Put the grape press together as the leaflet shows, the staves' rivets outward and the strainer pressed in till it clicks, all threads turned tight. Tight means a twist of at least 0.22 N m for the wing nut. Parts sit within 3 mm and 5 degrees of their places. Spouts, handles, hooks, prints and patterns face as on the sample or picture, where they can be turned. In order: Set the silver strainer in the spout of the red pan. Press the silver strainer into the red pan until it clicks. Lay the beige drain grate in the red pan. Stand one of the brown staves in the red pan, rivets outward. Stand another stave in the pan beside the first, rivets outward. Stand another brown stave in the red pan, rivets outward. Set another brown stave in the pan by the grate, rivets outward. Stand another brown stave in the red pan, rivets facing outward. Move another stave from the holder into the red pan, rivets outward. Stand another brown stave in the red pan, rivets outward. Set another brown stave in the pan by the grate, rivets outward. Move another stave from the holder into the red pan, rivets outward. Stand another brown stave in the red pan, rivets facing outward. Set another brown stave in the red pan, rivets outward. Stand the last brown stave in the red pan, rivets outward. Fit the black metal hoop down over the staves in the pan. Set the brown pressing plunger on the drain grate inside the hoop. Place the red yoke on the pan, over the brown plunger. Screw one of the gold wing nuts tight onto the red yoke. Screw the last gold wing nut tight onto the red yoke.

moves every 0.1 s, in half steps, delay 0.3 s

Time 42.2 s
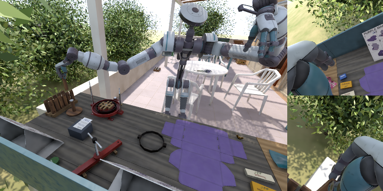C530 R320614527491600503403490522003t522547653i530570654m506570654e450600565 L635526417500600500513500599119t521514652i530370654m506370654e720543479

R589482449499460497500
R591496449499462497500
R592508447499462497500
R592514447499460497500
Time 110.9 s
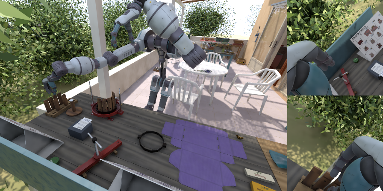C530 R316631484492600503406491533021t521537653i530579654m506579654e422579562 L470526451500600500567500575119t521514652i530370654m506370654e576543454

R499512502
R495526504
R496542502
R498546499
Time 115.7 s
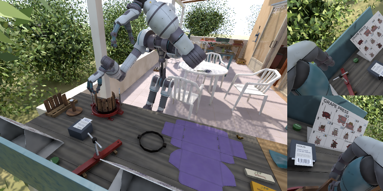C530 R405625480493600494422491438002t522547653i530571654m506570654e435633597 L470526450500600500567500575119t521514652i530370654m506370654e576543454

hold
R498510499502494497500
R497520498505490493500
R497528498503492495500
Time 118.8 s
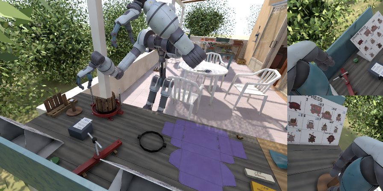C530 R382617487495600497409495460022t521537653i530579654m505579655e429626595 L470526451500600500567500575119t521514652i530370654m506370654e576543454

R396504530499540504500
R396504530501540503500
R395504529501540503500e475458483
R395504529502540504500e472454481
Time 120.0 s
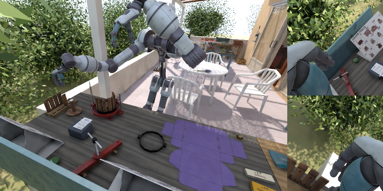C530 R324621504493600503405492532022t521537653i530579654m505579655e416604585 L470526450500600500567500575119t521514652i530370654m506370654e576543454

hold
hold
hold
hold
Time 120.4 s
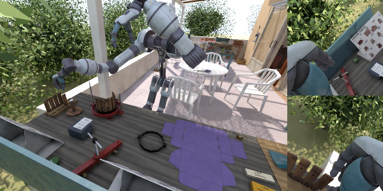C530 R322631505492600503406492533022t521537653i530579654m505579655e417607586 L470526450500600500567500575119t521514652i530370654m506370654e576543454

R499520497500502500500
R499538497
R499550497
R500546500499500502500
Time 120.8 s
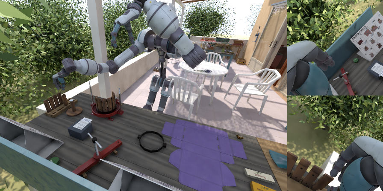C530 R322631505492600503406491533022t521537653i530579654m505579655e417607586 L470526450500600500567500575119t521514652i530370654m506370654e576543454

R500544500
R501544503t500503500i500499500m500498500
R499536502t500506500i500496500m500495500
R500528500m500495500
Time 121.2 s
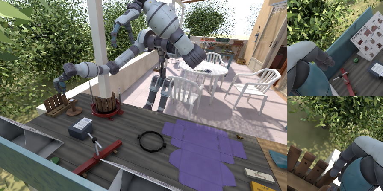C530 R322640504492600503406491533022t521537653i530579654m505579655e419609586 L470526450500600500567500575119t521514652i530370654m506370654e576543454

R500516500t500505500i500495500m500495500
R500506500t500505500i500495500m500494500
Rt500505500i500495500m500495500
Rt500505500i500495500m500494500
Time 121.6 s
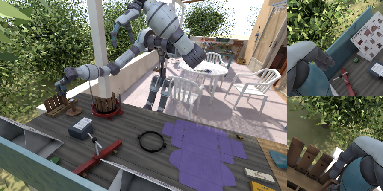C530 R322647505491600503406491533013t521542653i530576654m505574655e420612587 L470526450500600500567500575119t521514652i530370654m506370654e576543454

Rt500500499i500495500m500499500
Rt500505498i500498499m501498499
Rt501511496i499495498m501497498
Rt502518494i499493496m501495497
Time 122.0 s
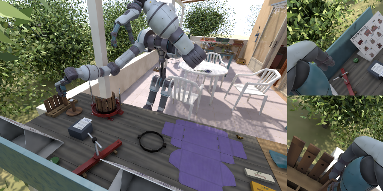C530 R322647505491600503406491533005t522545654i530571655m505569655e421612587 L470526450500600500567500575119t521514652i530370654m506370654e576543454

Rt502517494i499491496m500494497
hold
R500498500
Rt501515495
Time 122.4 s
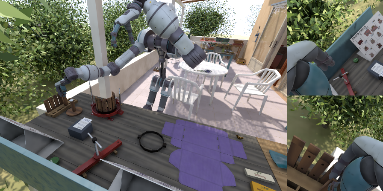C530 R322648505491600503406491533003t522546653i530570654m506569655e421612587 L470526450500600500567500575119t521514652i530370654m506370654e576543454

R500498500
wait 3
R500482500
R500460500
R503432499e484480501
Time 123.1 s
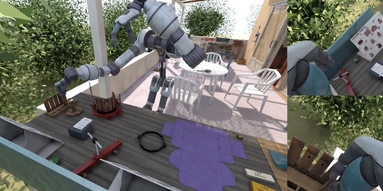C530 R322647505491600503406491533002t522547653i529571654m506569654e420612587 L470526450500600500567500575119t521514652i530370654m506370654e576543454

R508420498500498500500
R525420495500494500500
R546432490501490498500
R572450484501486498500
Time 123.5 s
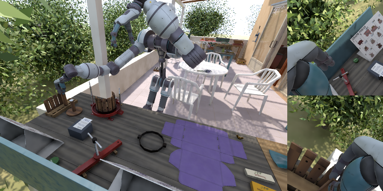C530 R322642505491600502406491533002t522547653i529571654m506569654e419610587 L470526450500600500567500575119t521514652i530370654m506370654e576543454

R591462480500484500500
R604474480500482500500
R607476479501482498500e522534508
R608476477501482498500e521526505
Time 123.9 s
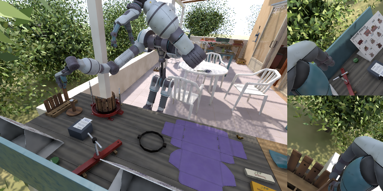C530 R331625503491600502404491527002t522547653i529571654m506569654e419611588 L470526450500600500567500575119t521514652i530370654m506370654e576543454

R605478478501482498500
R605478478501482498500
R607478479501482498500
R608478477501480498500
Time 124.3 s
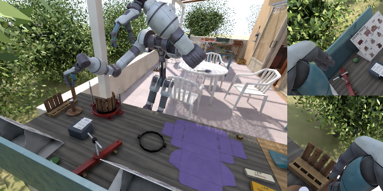C530 R353619498490599500402490515002t522547653i529571654m506569654e424619591 L470526450500600500567500575119t521514652i530370654m506370654e576543454

R606478476501480498500e524514487
R604480480501482498500e522510486
R600484479501484498500e523512484
R583500482499486497500
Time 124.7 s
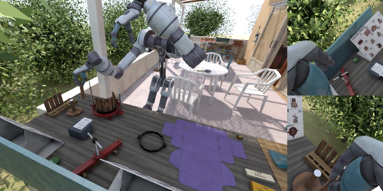C530 R375615494490599499401490501002t522547653i529571654m506569654e429624590 L470526450500600500567500575119t521514652i530370654m506370654e576543454

R563520486499490497500
R543546491501494498500
R525562495501496498500
R508560498
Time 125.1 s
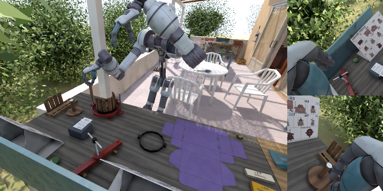C530 R395612490490599498401490489002t522547653i529571654m506569654e434627587 L470526450500600500567500575119t521514652i530370654m506370654e576543454

R503544499
R500524500
hold
hold
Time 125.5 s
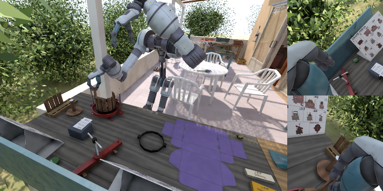C530 R401622489491600498401491486002t522547653i529571654m506569654e439633590 L470526450500600500567500575119t521514652i530370654m506370654e576543454

hold
R499510497503490499500
R499522494506482499500e487500518
R498530496504486498500
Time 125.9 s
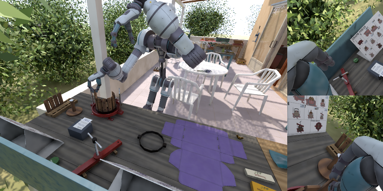C530 R401626489491600498401491486002t522547653i529571654m506569654e440634592 L470526450500600500567500575119t521514652i530370654m506370654e576543454

R498530499501494498500
R500532500
R500532500
R500528500
